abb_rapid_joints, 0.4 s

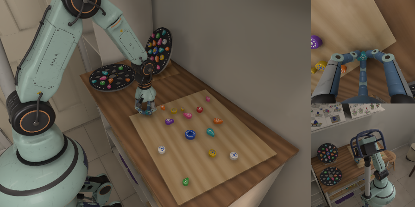R joints -5 25 120 -1 26 -97, 392 35 27, -1 0 -100, -23 97 0, 15, tips 0 -15 146, 14 8 146, -14 8 146. Torso joints 258. Base. Camera 66 -633 721, 37 66 -66, 85 -52 -5
MoveAbsJ [-4.7,24.9,120.4,-1.3,26.3,-97.2], vmax, fine, tool0;
g_MoveTo 15.1;
Set_thumb [0.0,-14.8,145.8];
Set_index [13.6,7.9,145.6];
Set_middle [-14.0,8.0,145.8];
Set_torso [258.2];
Set_base [0.0,0.0,0.0];

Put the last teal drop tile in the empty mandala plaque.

MoveAbsJ [-4.7,24.3,120.4,-1.3,26.9,-97.3], vmax, fine, tool0;
g_MoveTo 0.3;
Set_thumb [0.0,2.2,136.8];
Set_index [-7.5,-4.0,131.6];
Set_middle [7.0,-5.0,131.8];
Set_base [0.0,-0.2,0.0];
